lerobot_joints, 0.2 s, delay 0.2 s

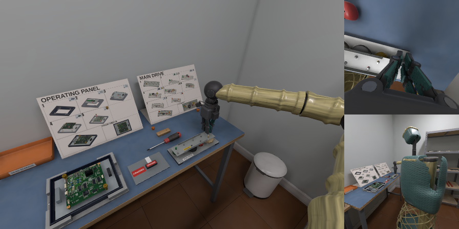R joints 104 69 73 109 93 85 28, 675 -423 54, -1 0 -100, 20 -98 -1, 8. Torso joints 592. Base. Head -20 35. Camera 133 -30 607, 77 -27 -58, -33 -94 0
{"j1.pos": 103.6, "j2.pos": 69.5, "j3.pos": 73.0, "j4.pos": 109.3, "j5.pos": 93.5, "j6.pos": 84.6, "j7.pos": 27.7, "grip.pos": 7, "t1.pos": 591.9, "forward.pos": 0.0, "left.pos": 0.0, "turn_left.pos": 0.0, "pan.pos": -19.5, "tilt.pos": 35.5}

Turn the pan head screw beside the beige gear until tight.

{"j1.pos": 104.6, "j2.pos": 70.3, "j3.pos": 72.1, "j4.pos": 109.1, "j5.pos": 93.5, "j6.pos": 84.9, "j7.pos": 74.6, "grip.pos": 0, "t1.pos": 590.7, "forward.pos": 0.0, "left.pos": 0.0, "turn_left.pos": 0.0, "pan.pos": -19.5, "tilt.pos": 35.5}
